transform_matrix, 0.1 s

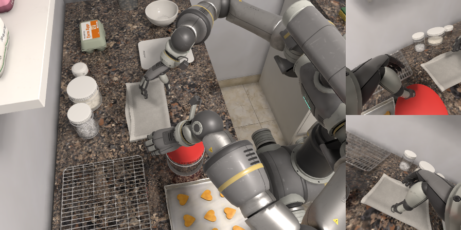R 670 -171 116, 3 31 -95, 100 -7 1, 62, tips 12 2 105, 17 76 105, 3 76 105, -11 77 102, -23 78 91. L 674 25 151, 1 -36 -93, -100 -1 -1, 62, tips 12 -2 104, 18 -77 105, 3 -77 105, -10 -77 102, -23 -78 91. Camera 688 432 871, -6 -56 -83, -98 17 -4
right matrix: 0.060 0.998 0.026 0.670 0.947 -0.066 0.313 -0.171 0.314 0.006 -0.949 0.116; gripper: 0.062; thumb: 0.012 0.002 0.105; index: 0.017 0.076 0.105; middle: 0.003 0.076 0.105; ring: -0.011 0.077 0.102; little: -0.023 0.078 0.091
left matrix: 0.005 -1.000 0.013 0.674 -0.931 -0.009 -0.364 0.025 0.364 -0.010 -0.931 0.151; gripper: 0.062; thumb: 0.012 -0.002 0.104; index: 0.018 -0.077 0.105; middle: 0.003 -0.077 0.105; ring: -0.010 -0.077 0.102; little: -0.023 -0.078 0.091

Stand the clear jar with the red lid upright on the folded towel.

right matrix: 0.061 0.998 0.027 0.667 0.947 -0.066 0.313 -0.164 0.314 0.007 -0.949 0.116
left matrix: 0.004 -1.000 0.013 0.670 -0.931 -0.008 -0.364 0.031 0.364 -0.010 -0.931 0.151; index: 0.018 -0.076 0.105; middle: 0.003 -0.076 0.105
